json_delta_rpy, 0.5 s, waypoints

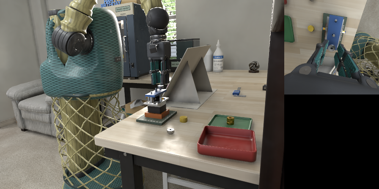R 560 -238 910, 0 0 -100, -98 18 -1, 30. Camera 902 -1020 1054, -47 85 -23, 88 47 -6

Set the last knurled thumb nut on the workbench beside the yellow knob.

{"arm": {"position": {"x": 0.3, "y": -0.2, "z": -0.8}, "rotation": {"roll": 0.5, "pitch": 0.1, "yaw": -54.4}}}
